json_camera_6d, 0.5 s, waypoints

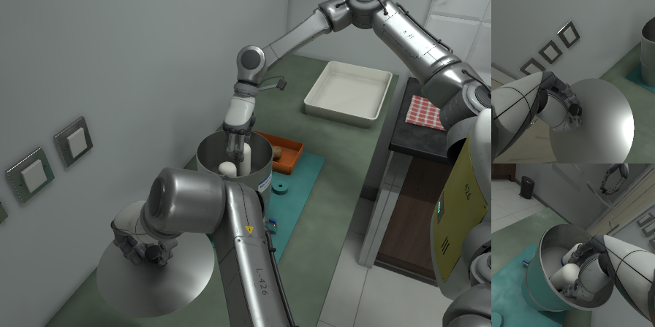R -9 -38 1073, -1 75 66, -38 61 -70, 46, tips 13 19 134, 26 81 135, 7 81 135, -11 46 60. L -158 153 673, -1 76 65, 83 37 -42, 22, tips 15 -30 134, 25 -68 135, 6 -68 135, -11 -63 131. Base. Camera 1775, 1 -76 -65
{"right": {"position": [-0.009, -0.038, 1.073], "rotation": [0.926, 0.252, -0.281, -0.378, 0.607, -0.699], "gripper": 0.046, "thumb": [0.013, 0.019, 0.134], "index": [0.026, 0.081, 0.135], "middle": [0.007, 0.081, 0.135], "ring": [-0.011, 0.046, 0.060]}, "left": {"position": [-0.158, 0.153, 0.673], "rotation": [0.555, -0.538, 0.634, 0.832, 0.366, -0.417], "gripper": 0.022, "thumb": [0.015, -0.030, 0.134], "index": [0.025, -0.068, 0.135], "middle": [0.006, -0.068, 0.135], "ring": [-0.011, -0.063, 0.131]}, "base": [0.000, 0.000, 0.000]}

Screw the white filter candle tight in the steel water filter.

{"right": {"position": [-0.011, -0.038, 1.073], "rotation": [0.738, -0.435, 0.516, 0.675, 0.489, -0.553], "gripper": 0.049, "thumb": [0.013, 0.017, 0.134], "index": [0.026, 0.083, 0.135], "middle": [0.007, 0.083, 0.135], "ring": [-0.011, 0.044, 0.067]}, "left": {"position": [-0.159, 0.153, 0.673], "rotation": [0.555, -0.540, 0.633, 0.832, 0.366, -0.417], "gripper": 0.007, "thumb": [0.009, -0.048, 0.129], "index": [0.023, -0.057, 0.132], "middle": [0.006, -0.062, 0.133], "ring": [-0.011, -0.064, 0.131]}, "base": [0.000, 0.000, 0.000]}
